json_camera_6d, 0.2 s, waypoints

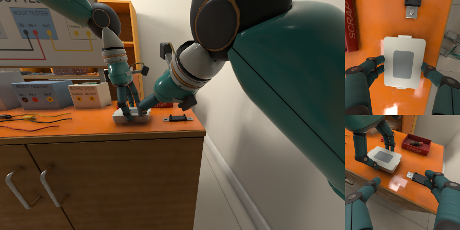R -27 -23 309, -33 27 91, 86 -31 41, 95, tips 0 -57 146, 12 56 147, -12 56 147. L -133 -14 382, 13 89 44, 10 43 -89, 72, tips 0 46 145, 12 -43 146, -12 -44 146. Base. Camera 164, 0 -93 -38
{"right": {"position": [-0.027, -0.023, 0.309], "rotation": [-0.386, -0.914, 0.126, 0.860, -0.308, 0.406], "gripper": 0.095, "thumb": [0.000, -0.057, 0.146], "index": [0.012, 0.056, 0.147], "middle": [-0.012, 0.056, 0.147]}, "left": {"position": [-0.133, -0.014, 0.382], "rotation": [0.986, -0.162, 0.035, 0.103, 0.434, -0.895], "gripper": 0.072, "thumb": [0.000, 0.046, 0.145], "index": [0.012, -0.043, 0.146], "middle": [-0.012, -0.044, 0.146]}, "base": [0.000, 0.000, 0.000]}

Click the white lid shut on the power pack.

{"right": {"position": [-0.017, -0.031, 0.299], "rotation": [-0.387, -0.914, 0.125, 0.860, -0.308, 0.406], "gripper": 0.095, "thumb": [0.000, -0.057, 0.146], "index": [0.012, 0.056, 0.147], "middle": [-0.012, 0.056, 0.147]}, "left": {"position": [-0.133, -0.009, 0.384], "rotation": [0.986, -0.162, 0.035, 0.103, 0.434, -0.895], "gripper": 0.057, "thumb": [0.000, 0.013, 0.139], "index": [0.012, -0.017, 0.142], "middle": [-0.012, -0.016, 0.142]}, "base": [0.000, 0.000, 0.000]}
